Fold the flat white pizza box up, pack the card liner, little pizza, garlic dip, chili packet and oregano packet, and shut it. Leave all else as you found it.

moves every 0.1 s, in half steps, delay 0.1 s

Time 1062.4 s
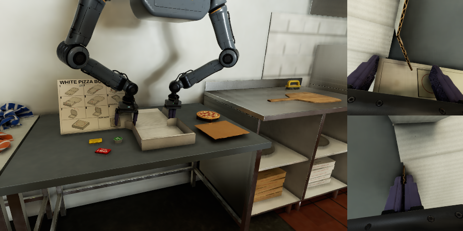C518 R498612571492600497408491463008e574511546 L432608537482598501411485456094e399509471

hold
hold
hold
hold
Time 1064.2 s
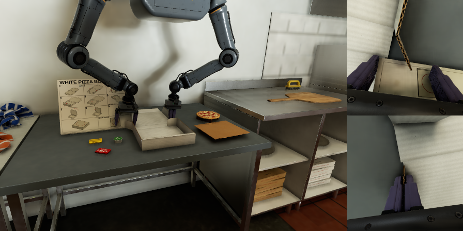C518 R498612571492600497408491463008e574511546 L432608537482598501411485456094e399509471

hold
hold
hold
hold
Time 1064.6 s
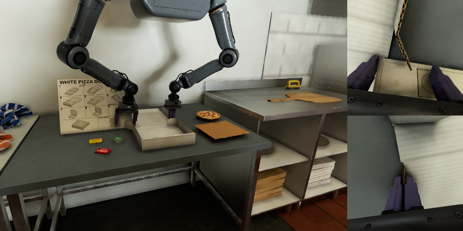C518 R498612571492600497408491463008e574511546 L432608537482598501411485456094e399509471

hold
hold
hold
hold
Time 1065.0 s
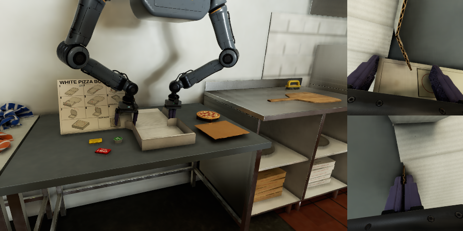C518 R498612571492600497408491463008e574511546 L432608537482598501411484456094e399509471

hold
hold
hold
hold
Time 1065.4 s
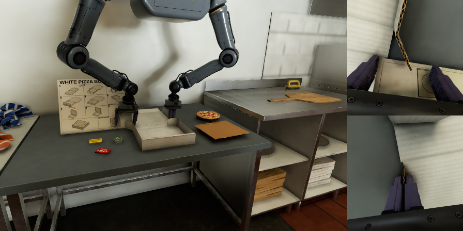C518 R498612571492600497408491463008e574511546 L432608537482598501411485456094e399509471

hold
hold
hold
hold
hold
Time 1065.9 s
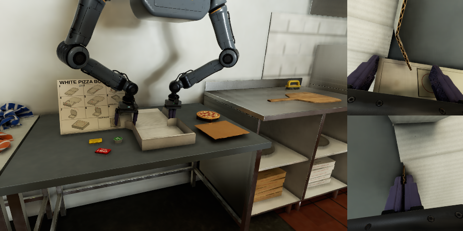C518 R498612571492600497408491463008e574511546 L432608537482598501411484456094e399509471

hold
hold
hold
hold
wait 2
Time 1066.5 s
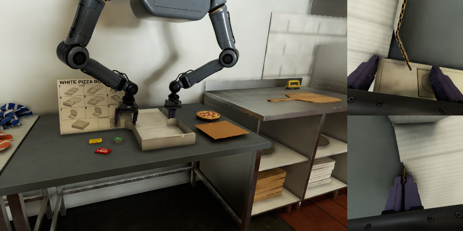C518 R498612571492600497408491463008e574511546 L431608537482598501411484456094e399509471

hold
hold
hold
R550512525 L441512470
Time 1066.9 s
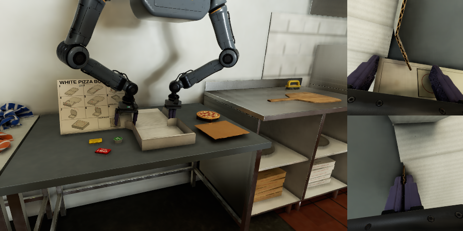C518 R498612571492600497408491463008e574511546 L431608537482598501411485456094e399509471

hold
hold
hold
hold
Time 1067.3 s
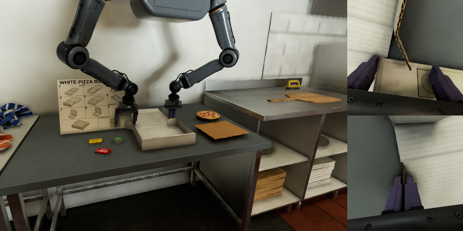C518 R498612571492600497408491463008e574511546 L431608537482598501411484456094e399509471

hold
hold
hold
hold
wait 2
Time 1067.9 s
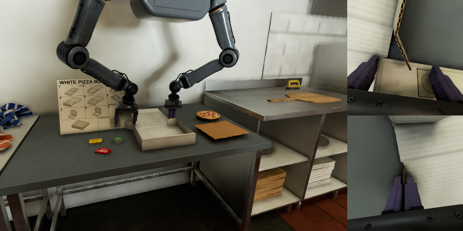C518 R498612571492600497408491463008e574511546 L431608537482598501411485456094e399509471

hold
hold
hold
hold
hold
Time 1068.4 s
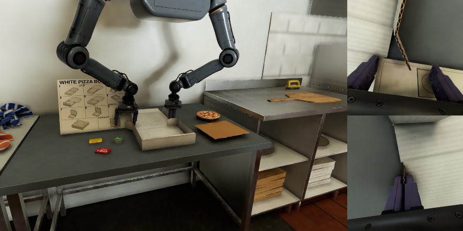C518 R498612571492600497408491463008e574511546 L431608537482598501411484456094e399509471

hold
hold
hold
hold
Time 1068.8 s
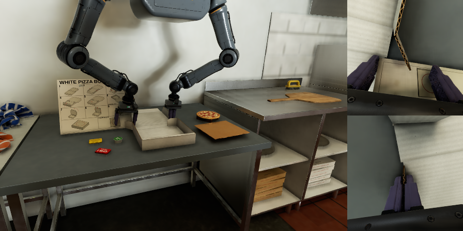C518 R498612571492600497408491463008e574511546 L431608537482598501411484456094e399509471

hold
hold
hold
hold
hold
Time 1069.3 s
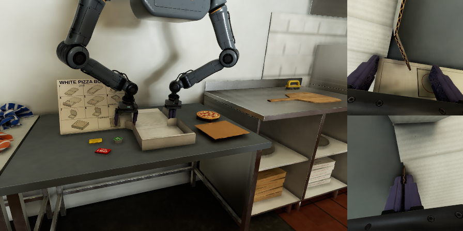C518 R498612571492600497408491463008e574511546 L431608537482598501411484456094e399509471

hold
hold
hold
hold
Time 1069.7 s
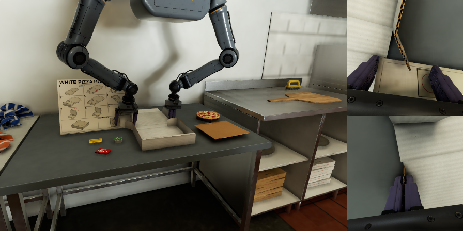C518 R498612571492600497408491463008e574511546 L431608537482598501411484456094e399509471

hold
hold
hold
hold
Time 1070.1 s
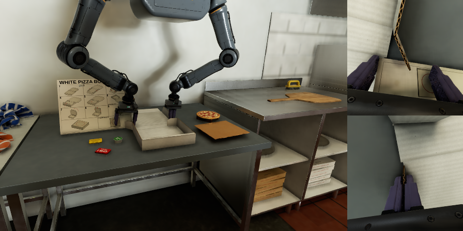C518 R498612571492600497408491463008e574511546 L431608537482598501411484456094e399509471

hold
hold
hold
hold
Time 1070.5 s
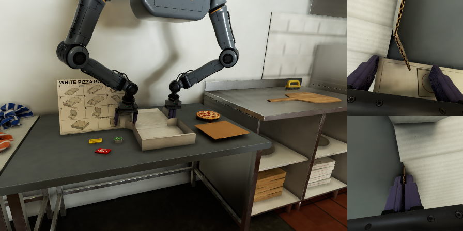C518 R498612571492600497408491463008e574511546 L431608537482598501411484456094e399509471

hold
hold
hold
hold
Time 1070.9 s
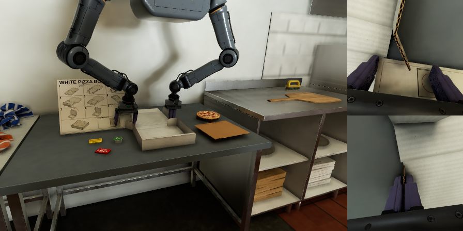C518 R498612571492600497408491463008e574511546 L431608537482598501411484456094e399509471

hold
hold
hold
hold
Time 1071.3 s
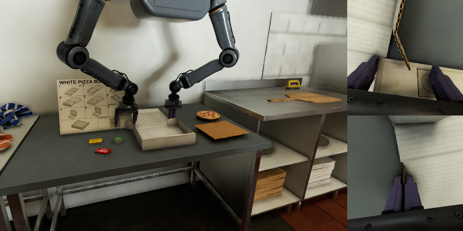C518 R498612571492600497408491463008e574511546 L431608537482598501411484456094e399509471

hold
hold
hold
hold
hold
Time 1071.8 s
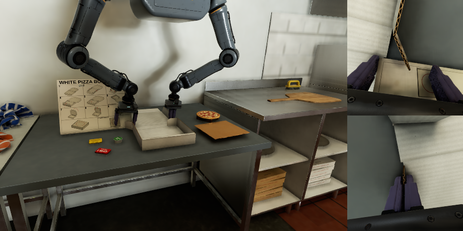C518 R498612571492600497408491463008e574511546 L431608537482598501411484456094e399509471

hold
hold
hold
L441514470
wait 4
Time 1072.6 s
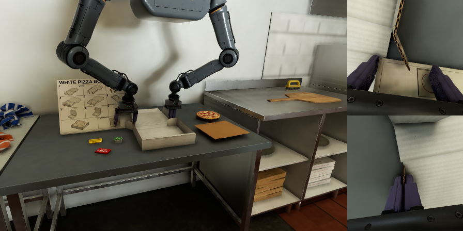C518 R498612571492600497408491463008e574511546 L431608537482598501411484456094e399509471

hold
hold
hold
hold
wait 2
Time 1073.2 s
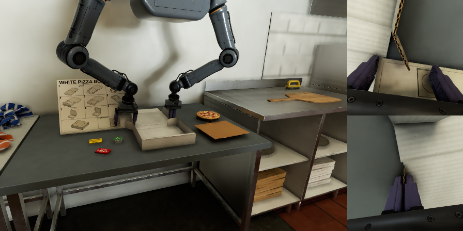C518 R498612571492600497408491463008e574511546 L431608537482598501411485456094e399509471

hold
hold
hold
hold
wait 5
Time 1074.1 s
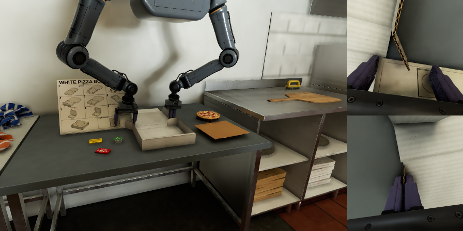C518 R498612571492600497408491463008e574511546 L431608537482598501411485456094e399509471

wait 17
R549512523
hold
hold
hold
hold
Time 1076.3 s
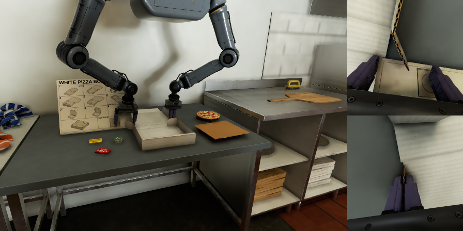C518 R498612571492600497407491463008e574511546 L431608537482598501411485456094e399509471

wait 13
R548512525
hold
hold
hold
hold
hold
hold
hold
hold
hold
hold
L444512469
hold
hold
hold
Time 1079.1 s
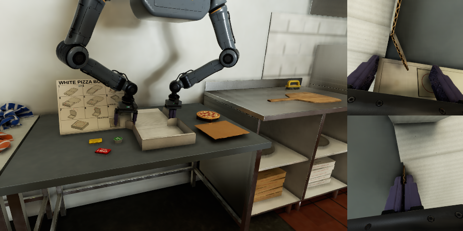C518 R498612571492600497407491463008e574511546 L431608537482598501411485456094e399509471

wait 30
R549512523 L443514471
hold
hold
L441512470
hold
hold
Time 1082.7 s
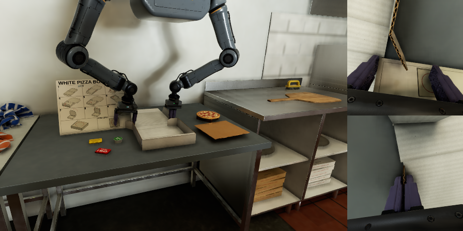C518 R498612571492600497407491463008e574511546 L431608536482598501411485456094e399509470

hold
hold
hold
hold
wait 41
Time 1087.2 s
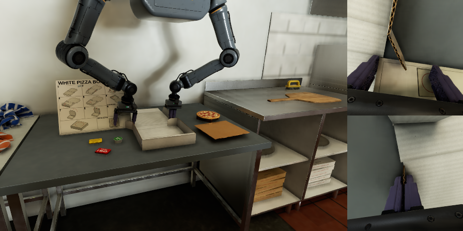C518 R498612571492600497407491463008e574511546 L430608536482598501411484457094e399509470

hold
R509512500 L499502497
R509512500 L504502500
hold
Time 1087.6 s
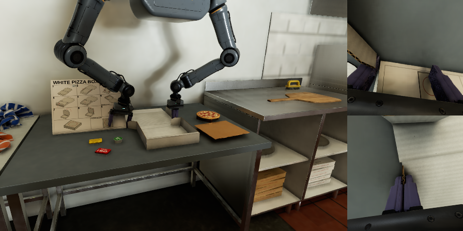C518 R503612574499600500407499463006e576510548 L423610533475597497414476456093e398508471

hold
L504504500
L506504501
hold
R509512500 L508504502
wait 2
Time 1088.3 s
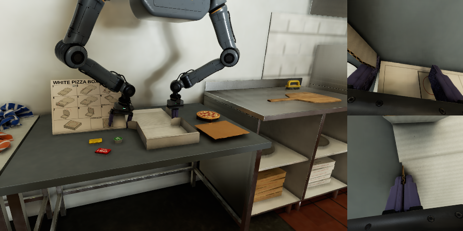C518 R503612574499600500407499462006e576510548 L423609533474596496414474456093e398508471

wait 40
R509510500 L506498505
R509508500 L507488510
R509506500 L501464521
R507504499 L495444531
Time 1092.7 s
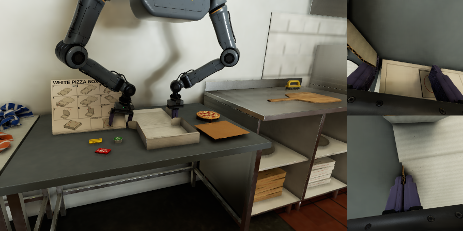C518 R503612574499600500407499462006e576510548 L424608534474596496414475456094e398509471

L490436535
L489436537
L488436536
L488436536
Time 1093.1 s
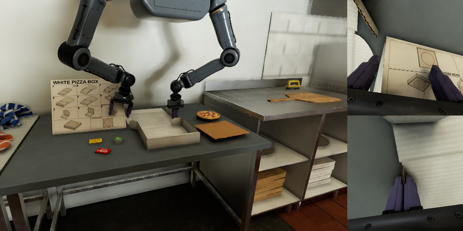C518 R504612574499600500407499462006e576510548 L422595542474596496414475456094e403510468

L488436536
L488438536
L488438536
L488440534e552514522
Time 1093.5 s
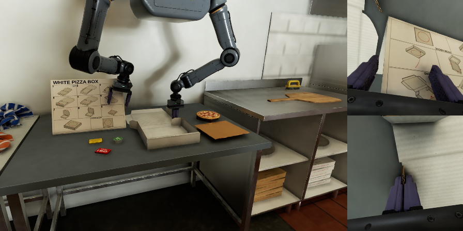C518 R504612574499600500407499462006e576510548 L419580550474596496414475456094e414514467

L491452524
L493470515
L491486505
L488496497
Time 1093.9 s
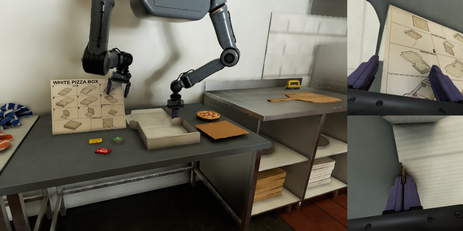C518 R504612574499600500407499462006e576510548 L417570555474596496414475456094e423516471

L485500491
L477502487
L474502486
L474502486
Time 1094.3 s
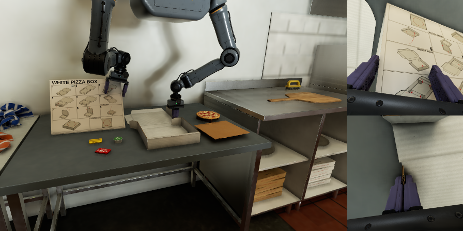C518 R504612574499600500407499462006e576510548 L413569554474596496414475456094e423516469

R508504493500506500500 L474500486
R513504486500512500500 L474500486
R518504480501518498500 L476500485
R518504475501522498500 L474500486
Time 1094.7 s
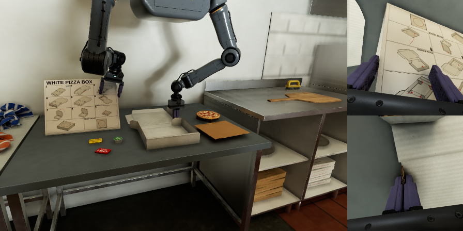C518 R505612573499600500406499467006e577510546 L407569551474596496414475456094e423515466

R516504474498520499500 L474502486
R512504479498516499500 L475502486
R508504488 L479500488
L485500491
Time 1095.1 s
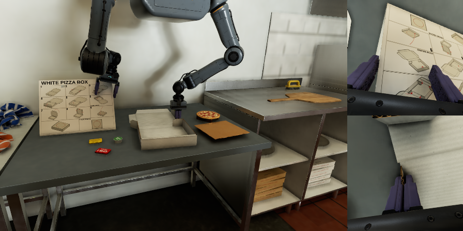C518 R508612568500600500402500480006e580508542 L402569548474596496414475456094e423515464

hold
hold
hold
R502502496500502500500 L511496496
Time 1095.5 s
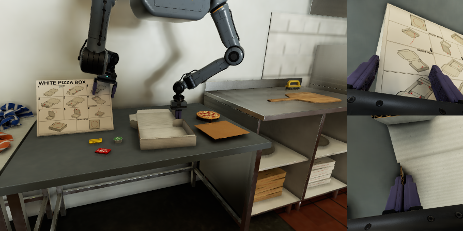C518 R508612568500600500402500481006e580508542 L400569547474596496414474456094e423515463

L529494496500500500487
R499502493500504500500 L563496498
R497502492500508500500 L592498505
R496502489500510500500 L606506514501502498500
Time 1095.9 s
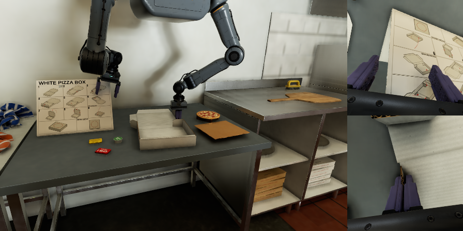C518 R509612567500600500402500482006e580508542 L407568547473596496414474456094e423514462

R494502489500510500500 L604516522500504496500e509510533
R494500493 L602526532498510490500
R499498497499504502522 L598536541499516484500
L589544550499518482500
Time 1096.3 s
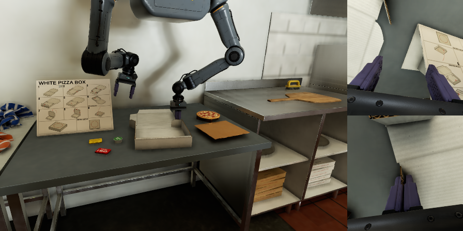C518 R508612565500600500401500488006e580509540 L430571551476597497411477460081e424516468

R497500501500500500500 L581552558500518480500
R497500501 L574556563500520480500
R500494500 L572558562499520482500
R500466500 L572558562501518483500
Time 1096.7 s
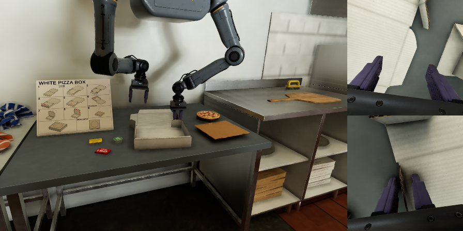C518 R508612565500600500401500489028e580509540 L448583563489599498404489473081e428518482

R502438501 L565552559501518483500
R502428501 L539532536501512489500
R498432504500498500472 L513510510
R489458519498484499500 L500502500501500498500
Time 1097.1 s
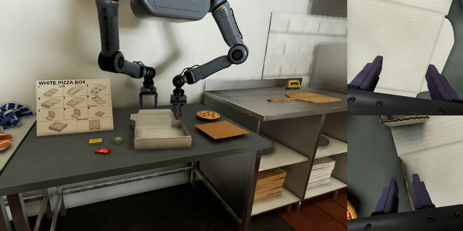C518 R508601566500600500401500489028e583506536 L462593575499600499401499485081e430516497

R483486541498468499500
R482498553500462500500e467520524
R482500553500462500500e468518531
R483498551500464500500e464518525
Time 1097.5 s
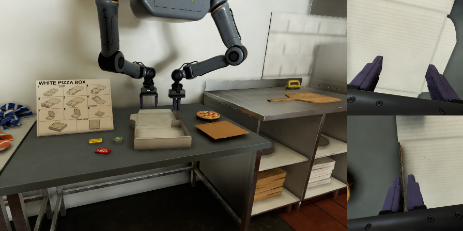C518 R505595573500600500405500469006e579508536 L462593575500600499401500485081e430516497

R482498549500464500500e464518525 L498500499
R483498551501462498500e464518530
R482498553501462498500e463514536
R481498551500462500500
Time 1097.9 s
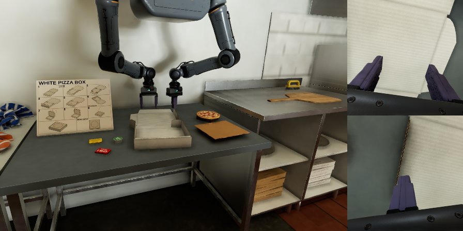C518 R501595584500600500418500443000e572512543 L462593575500600499401500485081e430516497

R481498551500462500500
R483500551500462500500
R483500551500464500500
R483498551500464500500
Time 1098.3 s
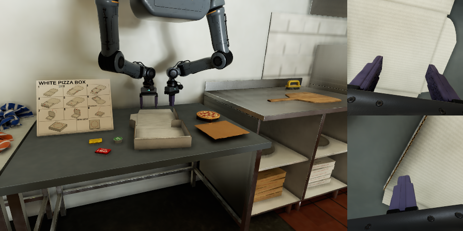C518 R497595596500600500438500422000e564514552 L462593575500600499401500485081e430516497

R481498551500462500500
R481498551500462500500
R483498551501464498500
R483498551501464498500
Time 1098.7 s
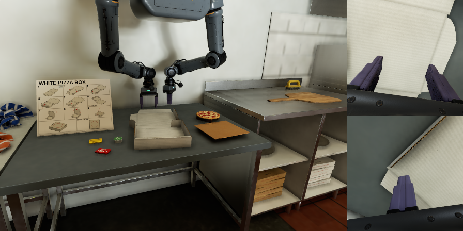C518 R493594607500600501463501407000e559514564 L462593575500600499401500485081e430516497

R483498551500462500500
R483498551500462500500
R483498551500462500500
R481498551500462500500
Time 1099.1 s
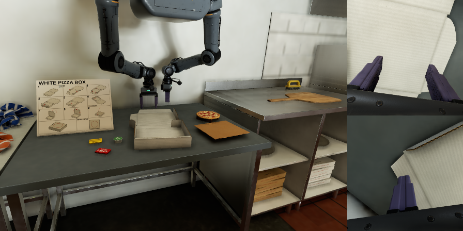C518 R489594619501600501492501400000e553511577 L462593575500600499401500485081e430516497

R483498547500466500500
R490498531500480500500
hold
hold
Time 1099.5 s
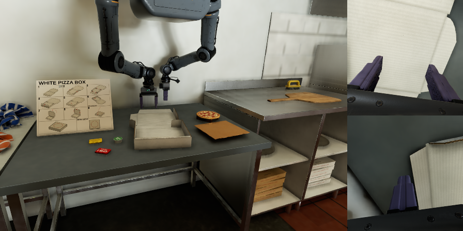C518 R486594629500600501515501401000e548507586 L462593575500600499401500485081e430516497

hold
hold
hold
R498500499
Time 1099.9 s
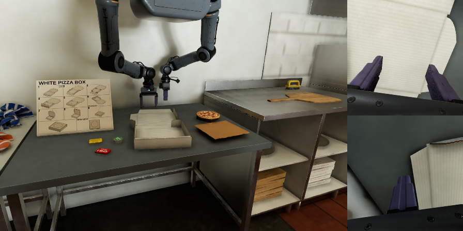C518 R486594629500600501515501401000e548507586 L462593575500600499401500485081e430516497

hold
hold
hold
R498544499 L503524499
R497586501 L503548499
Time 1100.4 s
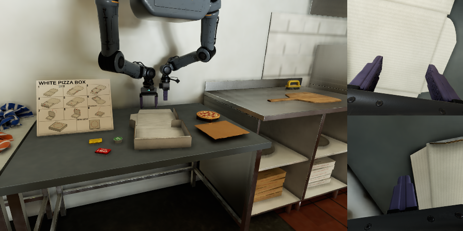C518 R486594628500600501515501401000e548507586 L462593575500600499401500485081e430516497

R500578500 L499556497
R499548502 L500552500e486494525
R500530500 L502548501e489494524
R500520500 L500540500e496494518
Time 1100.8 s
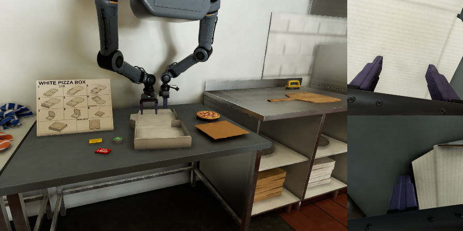C518 R485609628501600501515501401000e543507587 L462605575500600499401500485081e427515502

R500514500500500500500 L500530500
R500512500 L500520500503500499500
R500508500499500502500 L498514499
R501506498 L499510497
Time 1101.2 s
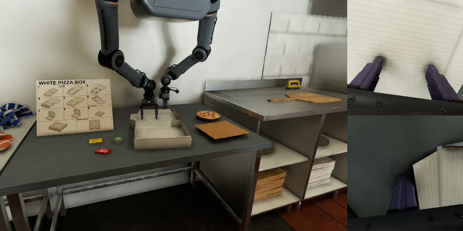C518 R485613629501600501515501401000e541506588 L462612575500600500401500485081e427514505

R500504500 L502508501
L500512500
hold
hold
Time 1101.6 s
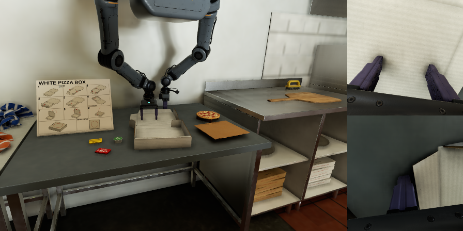C518 R485613628500600500515500401000e541506588 L462613575500600500401500485081e427514506

R502500492
R503500484
R504500482
R504498486
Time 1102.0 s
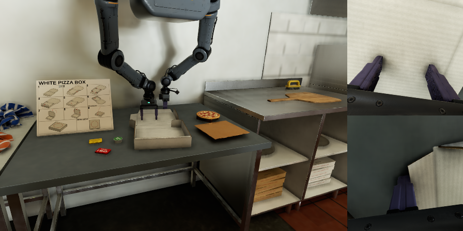C518 R485613626500600500515500401000e542507587 L462613575500600500401500485081e427514506

R504492486
R504484486
R504478486
R503476488498500499500
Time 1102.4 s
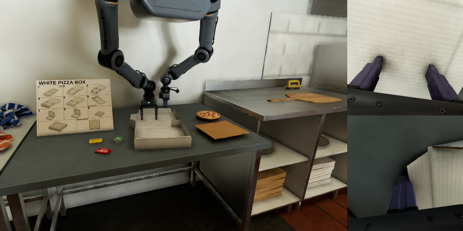C518 R486611625500600501515501401000e545508585 L462613575500600500401500485081e427514506

R500486513
R497500536
R495518529
R499532506
